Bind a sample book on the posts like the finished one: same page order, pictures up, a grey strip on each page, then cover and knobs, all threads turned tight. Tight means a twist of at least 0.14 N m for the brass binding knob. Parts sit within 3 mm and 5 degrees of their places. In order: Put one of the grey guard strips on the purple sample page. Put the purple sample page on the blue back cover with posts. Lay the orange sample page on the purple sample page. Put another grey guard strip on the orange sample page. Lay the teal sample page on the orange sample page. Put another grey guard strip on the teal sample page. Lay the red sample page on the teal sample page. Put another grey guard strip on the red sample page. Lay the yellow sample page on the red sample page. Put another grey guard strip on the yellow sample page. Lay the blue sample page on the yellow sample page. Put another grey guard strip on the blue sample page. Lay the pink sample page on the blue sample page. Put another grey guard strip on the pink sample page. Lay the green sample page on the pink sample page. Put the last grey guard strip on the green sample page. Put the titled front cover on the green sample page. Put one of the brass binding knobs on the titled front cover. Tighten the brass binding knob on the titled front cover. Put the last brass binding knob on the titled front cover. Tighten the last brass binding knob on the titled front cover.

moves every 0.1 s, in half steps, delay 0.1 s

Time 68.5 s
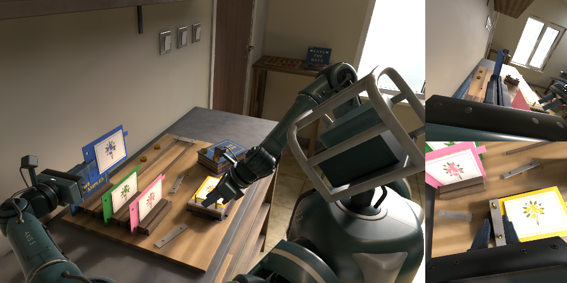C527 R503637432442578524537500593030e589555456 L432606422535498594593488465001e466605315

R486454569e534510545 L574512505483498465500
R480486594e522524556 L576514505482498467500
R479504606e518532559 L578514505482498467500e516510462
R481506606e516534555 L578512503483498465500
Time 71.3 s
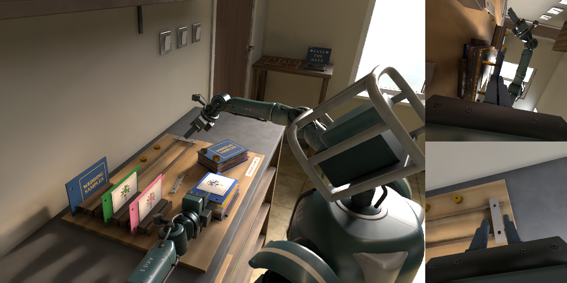C527 R483646540442578523537500593030e580603490 L502639433532513594507401511001e466621310

R500524500 L500512500
R500514500
L500502500
hold
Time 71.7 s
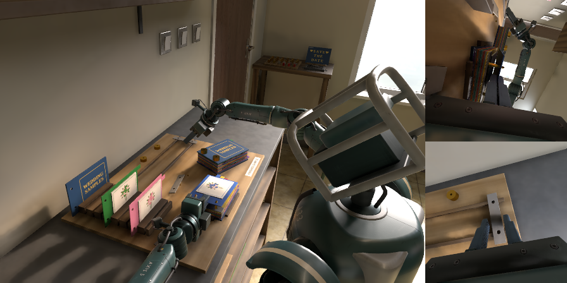C527 R483649540442578523538501593030e580604491 L502640433532513594506401511001e467623309

R500500500500500500470
hold
hold
hold
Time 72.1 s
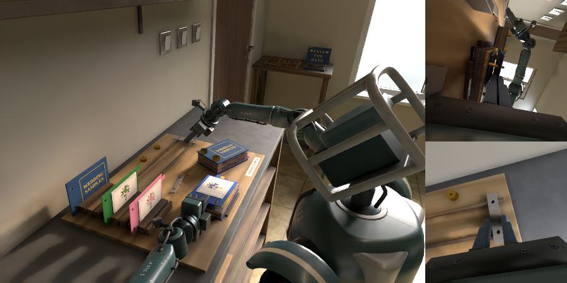C527 R483649540442578523538501593021e580604491 L502640433532513594506401511001e467623309

hold
hold
R500480498 L500500500500500500516
R501456492
R507436469
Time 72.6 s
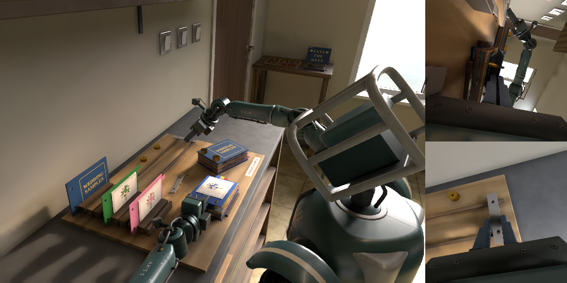C527 R483645539442578523538501593021e580602490 L502640433532513594506401511012e467623309

R512432441 L500500498
R520450418e549432497 L496498487
R522476400 L491496477
R523490392 L488494468
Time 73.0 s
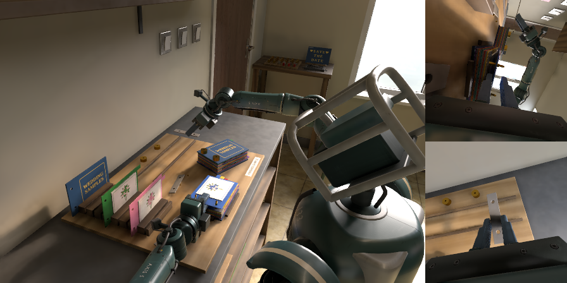C527 R486634522442578523538500593021e590588489 L501640430532513594506401511017e468622306

R524494390 L486494460500500502500
R524494390 L477492446503502508500
R524492390 L471488433508502517500
R524492388 L469488433513504524500
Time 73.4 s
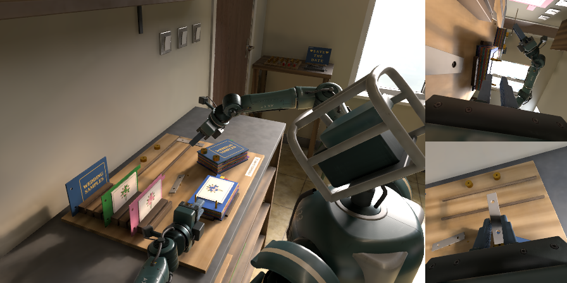C527 R491633502442578524538500593021e596580487 L497638421532513594510401510017e473620298

R522494390e507452465 L470488439514504530500
R521494392e502452460 L467488445515504535500
R524492390e500456460 L467488445515504535500
R524492390e496460457 L470488443516504533500
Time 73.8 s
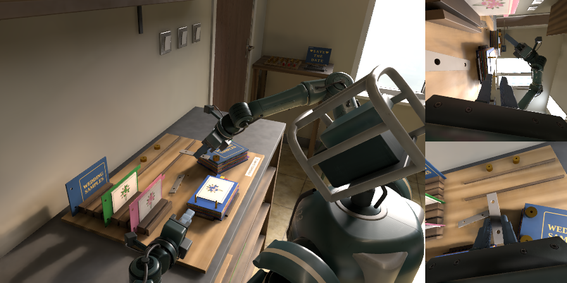C527 R496630474442578524538500593021e598567477 L489635406532510594536407498017e487623281

R521494392e492462454 L470486443516506533500
R521494392500500498500e489462450 L467488447516506533500
R523492392e487464448 L467490451518504533500
R523492392e488466446 L467492461518504533500
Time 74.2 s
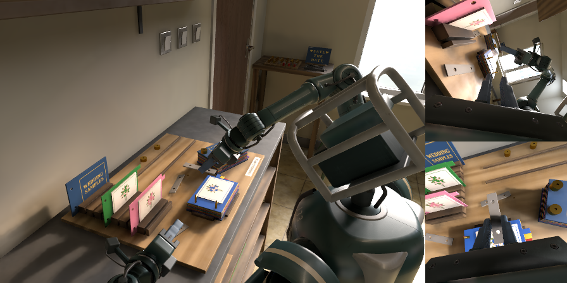C527 R501629451442578524538500593021e596559466 L483633394533507594558420485017e496626274

R521494396e486470443 L466496471516504533500
R518508414e483478449 L462500484515502535500
R513522437e482486459 L460504498518502533500
R507532467e481494475 L458510512518502533500
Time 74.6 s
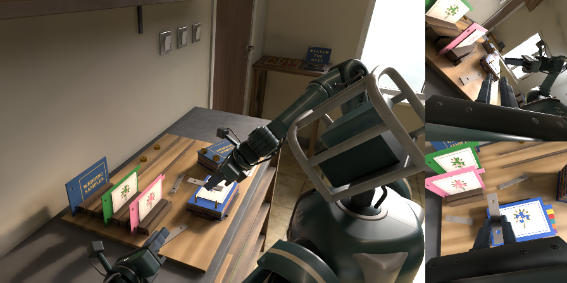C527 R505630432442578524538500593021e593554455 L475633389534504594576440475017e496628275

R502532486e484500488 L457512520518502533500
R500520498e490502497 L456512524518500533500
R500508500e496500499 L456512524518500533500
L456512522518500533500
